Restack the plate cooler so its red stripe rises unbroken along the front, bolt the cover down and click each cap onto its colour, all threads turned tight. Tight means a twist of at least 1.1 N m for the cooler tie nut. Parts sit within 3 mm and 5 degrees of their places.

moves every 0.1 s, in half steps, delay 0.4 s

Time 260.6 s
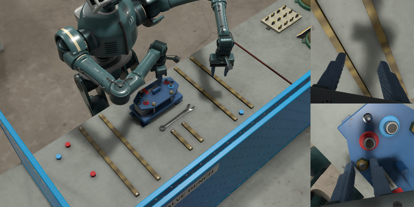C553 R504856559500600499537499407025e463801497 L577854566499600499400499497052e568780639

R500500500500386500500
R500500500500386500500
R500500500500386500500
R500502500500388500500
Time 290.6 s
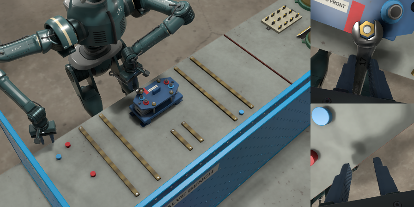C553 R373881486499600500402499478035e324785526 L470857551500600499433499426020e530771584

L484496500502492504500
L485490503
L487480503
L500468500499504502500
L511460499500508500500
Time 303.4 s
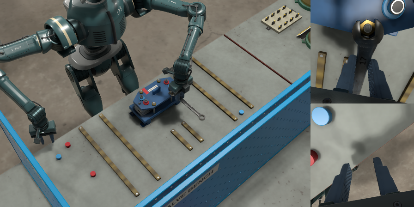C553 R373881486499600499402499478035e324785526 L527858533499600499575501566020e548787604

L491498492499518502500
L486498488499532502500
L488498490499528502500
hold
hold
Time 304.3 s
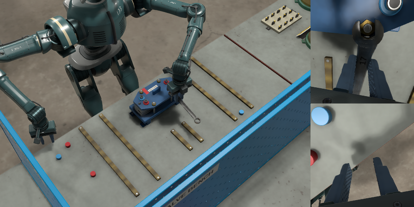C553 R373881486499600500402499478035e324785526 L526858531499600499584502555020e547788603

hold
hold
hold
L488498495497520500500
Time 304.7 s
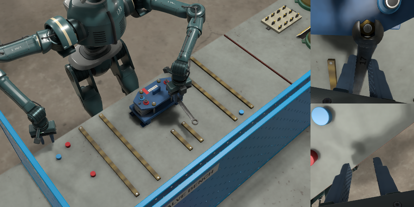C553 R373881486499600499402499478035e324785526 L525858531499600499589502546020e547788602

L484498491497532500500
L485498493500528500500
hold
hold
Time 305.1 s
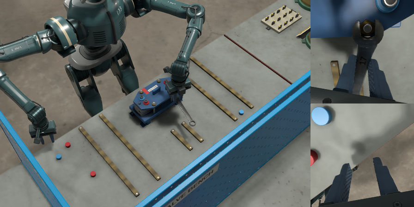C553 R373881486499600499402499478035e324785526 L524858530499600499590502543020e546788601

L494498498499506502500
hold
L493498496499508502500
L487498497499520502500
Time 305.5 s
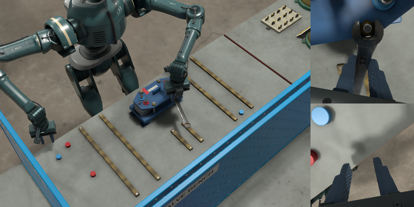C553 R373881486499600499402499478035e324785526 L523858530499600499595502530020e546789600

L481498495499532502500e497496495
L484498494499528502500e497496495
Le497494495
hold
hold
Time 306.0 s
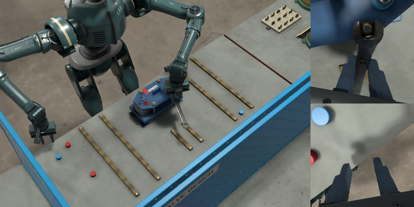C553 R373881486499600500402499478035e324785526 L522858529499600498597502524020e546789600

L488498498499514502500
L487498497499518502500
hold
hold
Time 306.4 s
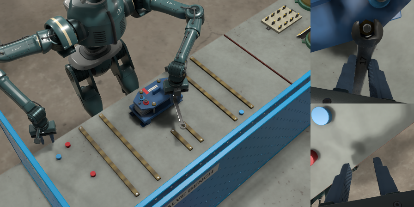C553 R373881486499600500402499478035e324785526 L521858529499600499598502518020e545788599

L494498500499498502500
L502498501499486502500
L507498498500484503500
L509496492
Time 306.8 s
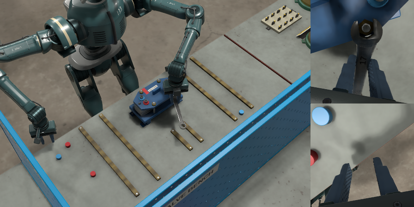C553 R373881486499600499402499478035e324785526 L521858529499600499599501516021e545788599

L509488486
L510480488498498499500
L519464495498490499500
L530454507499480502500
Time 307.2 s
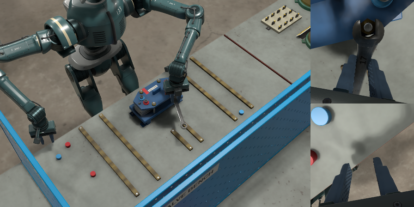C553 R372881486499600499402499478035e324785526 L522857529498600499597502524020e545788600

L541456513499470502500
L544468516500464500500
L537482515500462500500
L525490511500460500500e505486512
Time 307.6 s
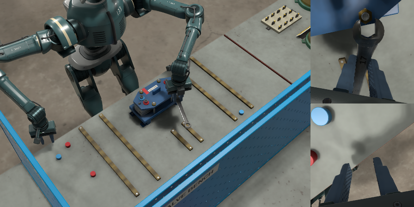C553 R373881486499600500402499478035e324785526 L525852527498600498596502529020e545787599

L515494504500452500500
L506496500500442500500
L500502500500424503500
L499500502499406502500e500496500
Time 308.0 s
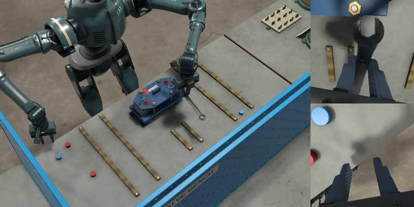C553 R373881486499600500402499478035e324785526 L533846530498600498585503552020e548784604

L500500503499398502500
L500498500500396500500e497488497
L500500500500396503500
L501498498499396502500
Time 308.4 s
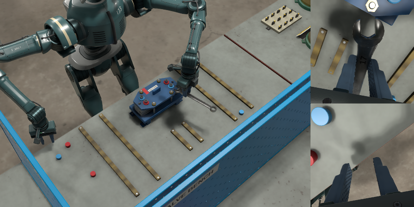C553 R373881486499600500402499478035e324785526 L534846530498600498552503585020e548783605

L500500500499396502500e498492499
L500500500500398500500
L498498499502396501500
L500500500500396503500e498492499
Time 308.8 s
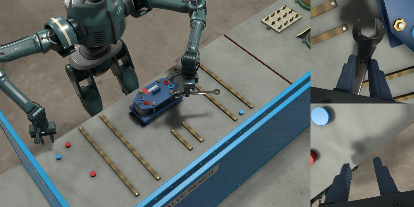C553 R373881486499600500402499478035e324785526 L534846530498600498481502598020e548781605

L500500500499396502500
L502498501500398500500
L500498500500396500500e497490500
L500500500499396502500
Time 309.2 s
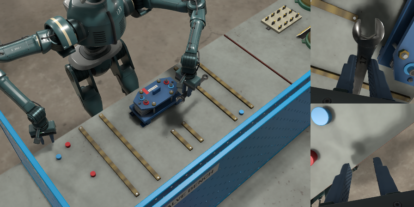C553 R373881486499600500402499478035e324785526 L534846530498600498419499559020e547780605

L500500500499396502500e497488500
L502500501500396503500
L500498500500396503500e495486496
L500500500500396503500
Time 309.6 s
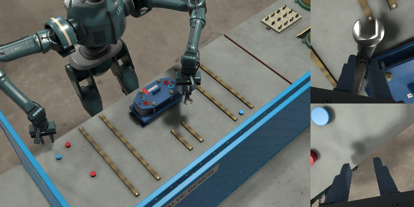C553 R373881486499600500402499478035e324785526 L534846530499600498401498489020e547778604

L500498500500396500500
L500498500500396500500e496486499
L500498500499396502500
L500500500499398502500
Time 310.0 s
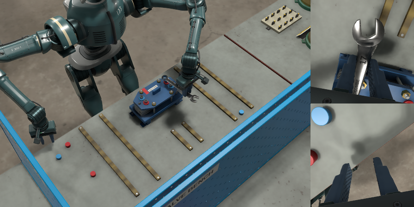C553 R373881486499600500402499478035e324785526 L534846530498600498434497425020e546776604

L500500503500412503500e497490500
L500502500500430503500
L501518498499446502500
L502542501500458500500
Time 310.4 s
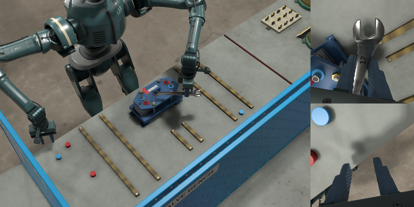C553 R373881486499600499402499478035e324785526 L534846530498600498503498400020e546774604

L505572504500464500500
L506594502499470502500e502542486
L506610502500482503500e498552480
L504612501e495558478
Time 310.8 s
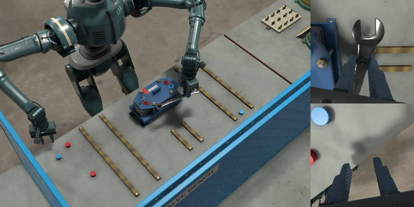C553 R373881486499600500402499478035e324785526 L535849530498600498548499412020e545773603

L500598500
L500578500
L500550500
L500532500
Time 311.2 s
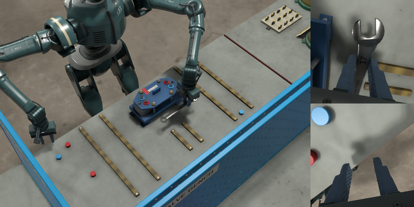C553 R373881486499600499402499478035e324785526 L536868531497600499563501423020e545781600

L500514500
hold
hold
L500508500
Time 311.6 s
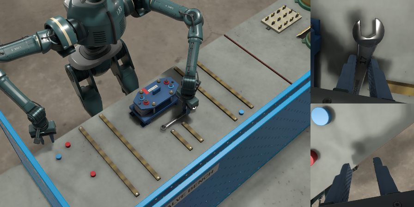C553 R373881486499600500402499478035e324785526 L536883531497600498563501423020e544791597

L500516500500500503500
L498518499
L500510500500500500516
L500504500
hold
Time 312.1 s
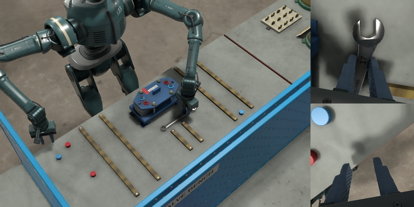C553 R373881486499600500402499478035e324785526 L536885531497600498563501423020e544793597

hold
hold
hold
L500480500
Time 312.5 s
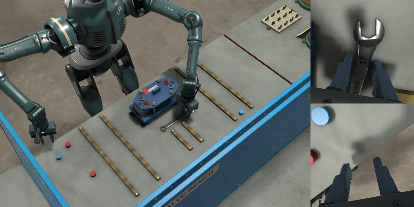C553 R373881486499600500402499478035e324785526 L536887531496600498563501423035e543795597

L501458498
L513448497500502500500e506468508
L525454498500508500500e505472509
L543460502500520497500
L553468508498532496500
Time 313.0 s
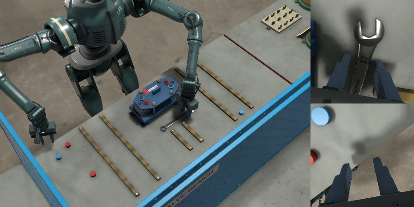C553 R373881486499600500402499478035e324785526 L536885531496600498563501423036e544794597

L559470513497538495500
L563476519500540494500
L564478520500540494500
L563482522500540494500
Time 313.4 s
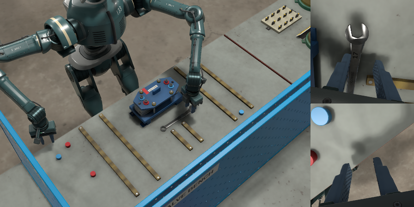C553 R373881486499600500402499478035e324785526 L542876531497600498555500417036e545788599

L563484524498540493500
L563484524500540494500e511494525
L563484524500540494500e509492523
L563486524501540493500
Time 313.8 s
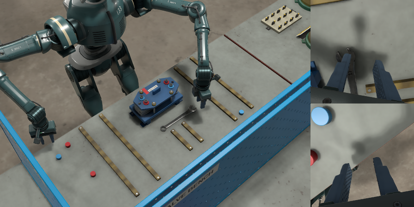C553 R373881486499600500402499478035e324785526 L555871535500600496530496405036e548787605

L565488526501540493500
L565490526501540493500
L563494527501540493500
L562496526501540493500
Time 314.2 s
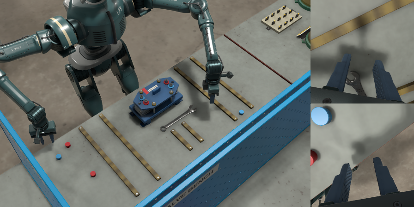C553 R373881486499600500402499478035e324785526 L568868539504600494501494400036e551786611

L562504526502540494500
L557514522504538493500
L540526515502532494500
L520530507500524494500
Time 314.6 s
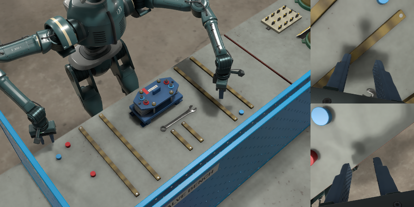C553 R373881486499600500402499478035e324785526 L581866545507599492472494404036e552787615

L509520502501514496500e498502496
L503506500e497494497
hold
hold
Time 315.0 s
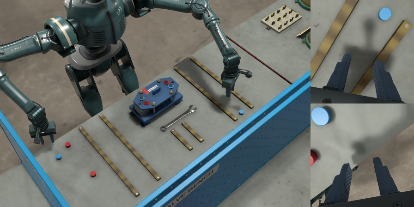C553 R373881486499600500402499478035e324785526 L592869549509599491449497414036e553791617

L500500500 B501499499
B509499499
B525499500
B540500501
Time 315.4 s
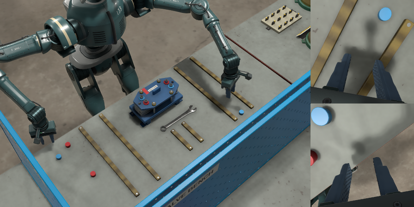C553 R373881486499600500402499478035e324785526 L592871549511599491446498416036e553791616

B548500500
B545500500
B534500500
B516500500
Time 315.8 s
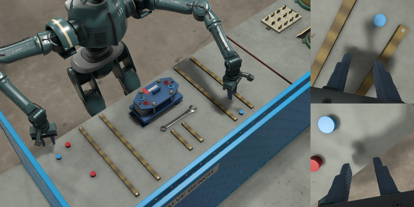C553 R376881482500600499402499478035e326785523 L595870544511599491446498416036e555791613

hold
hold
L499498502
hold
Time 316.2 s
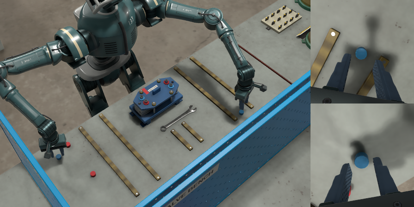C553 R387881468499600500402499478035e338785509 L607872531511599491446498416036e567791599

hold
hold
R500512500 L500516503497500503500
R501522498 L500532503494500508500
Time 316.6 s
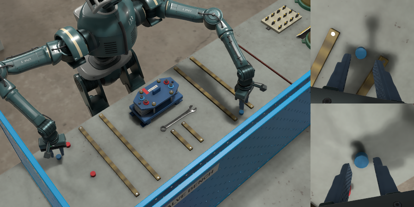C553 R387881469499600500402499478035e338785509 L606871531511599491446498416036e567791599

R501526498 L500544503491500514500
R500522497500500500465 L497544500491508514500
L497532500496546505500
R500504500 L498514499499584492500
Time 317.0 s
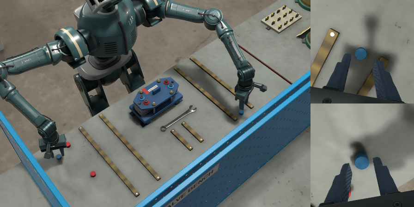C553 R387882469499600500402499478035e339785508 L606873532509599490446497416036e567792599

L500504500502604486500e500504500
L500504500503602484500
L500502500503568490500
hold
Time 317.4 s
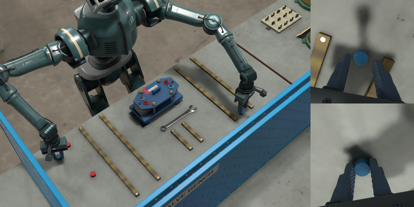C553 R387886468499600500402499478024e340786506 L606881532501599485430490429036e567799599

L500500500500504500500
hold
hold
hold
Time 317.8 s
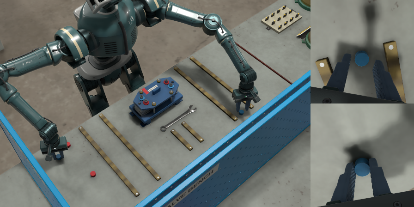C553 R387886468499600500402499478023e340786506 L606881532501599485402498479036e567800599

hold
hold
L502500501
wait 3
R507478504
R518456510
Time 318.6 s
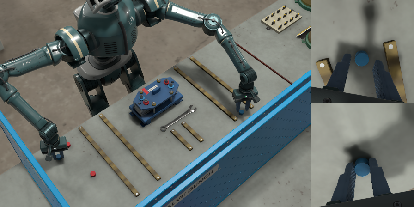C553 R387886468499600500402499478023e340786506 L606881532501599484402498479036e567800599

R543440523
R567440538500498500500
R582448548500496500500
R590458552501496498500
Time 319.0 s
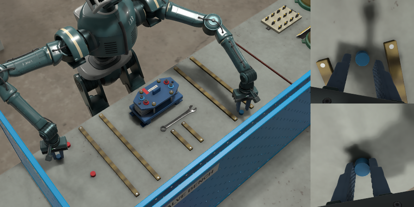C553 R387885469499600500402499478023e340786506 L606881532501599484402498479036e567800599

R594464553501496498500
R594464553
R594466553500498500500
R593468554500496500500
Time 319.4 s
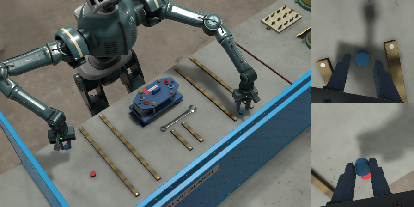C553 R399873475499600499403499477023e340785507 L606881532501599484402498479036e567800599

R593468557
R593466557501498498500e593534429
R592466559503498500500e603526430
R589466559502496501500e615522435
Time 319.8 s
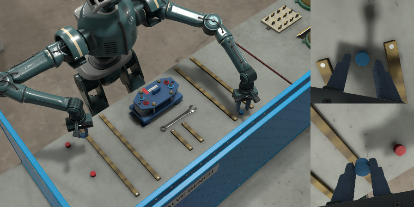C553 R419865486500600499403499475023e347791496 L606881532501599484402498479036e567800599

R586468562500496500500e629520446
R587468565e634514456
R588466566501498498500
R585466566501496498500
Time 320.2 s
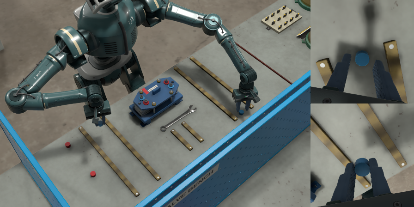C553 R438858498500600499404500473023e365798482 L606881532501599484402498479036e567800599

R586468569
R586472569500496500500
R586480569
R580492567
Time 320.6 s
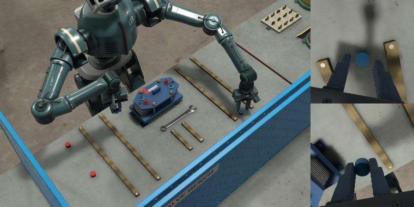C553 R456851511500600499404500471023e393801472 L606881532501599484402498479036e567800599

R558514549501498498500
R535532530501496498500
R514528512
R503512503
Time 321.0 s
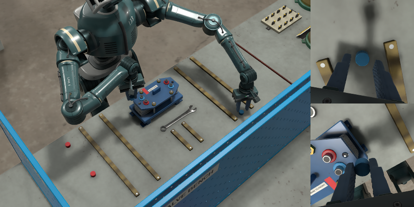C553 R474845525500600499405499468023e422801473 L606881532501599484402498479036e567800599

hold
R500500500
R500502500 L500502500
R500510500 L498512499
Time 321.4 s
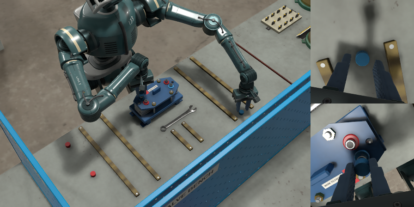C553 R483849533500600499406500467023e434804477 L606881532501599484402498479036e567800599

R500518500e498498499 L498524499
R501520498e497500497 L498528499
R501518498e497508500 L500524500500500500464
R500520500
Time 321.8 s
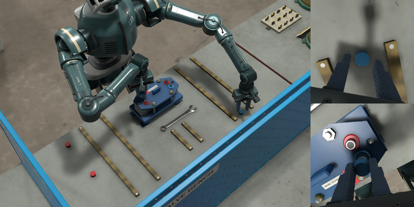C553 R483850533500600499406500467023e434804477 L606881532501599484402498479036e567800599

R500522500 L500504500
R500524500
R500528500
R500530500
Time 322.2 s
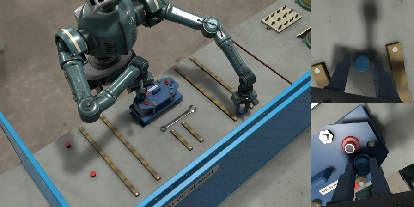C553 R483854532500600499406500467023e433805477 L606887532501599484402498479030e566804597

hold
hold
hold
hold
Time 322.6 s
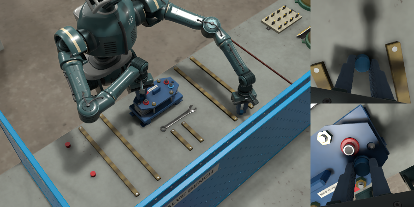C553 R483855532501600499406500467023e433806477 L606886532501599484402498479022e566804597

L504502498
hold
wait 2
R500516500
R500506500 L503502497
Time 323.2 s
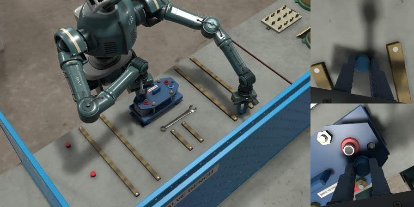C553 R483855532501600499406500467023e433806477 L606887532501599484402498479022e565804597

R500500500
R500496500
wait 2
R500496500500500500510
R500496500500500500507
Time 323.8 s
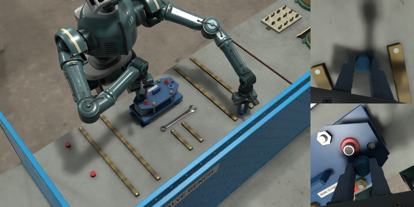C553 R483855532500600499406500467023e433806477 L606887532501599484402498479022e565804597

hold
R500500500
R500498500 L499498502
R497478497 L495482503
R489458491500496500500 L488462505
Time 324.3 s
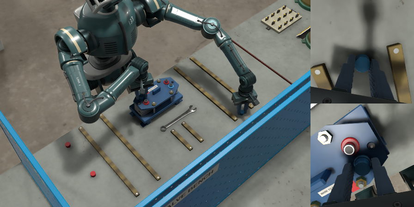C553 R483855532501600499406500467030e433806477 L606887532501599484402498479022e565804597

R463456472500490500500 L465444510500498500500
R436472452500482500505 L442440516500496500500e519440558
R421496436500478500500 L424442519500496500500
R417516431499478502500 L414450522502496501500
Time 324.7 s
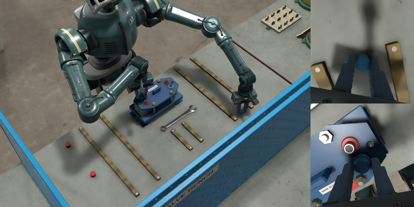C553 R483852532500600499406500467030e433805477 L606884532501599484402498479022e566803598

R417528431499478502500 L410458521502496501500
R419532432500478500500 L407460521502496501500
R418534433500476500500 L405460520499496502500
R415536436499476502500 L405460520499496502500e500474528
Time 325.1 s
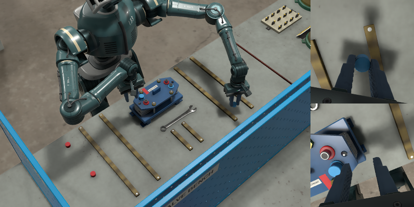C553 R470848522501600499411500455035e418801472 L593872535502599484403499477022e570792609

R412534440499478502500 L405462520502496501500e498470522
R410534443500478500500 L405462520502496501500
R407532448500476500500 L405464520502496501500
R404530453499476502500 L405462520500496500500
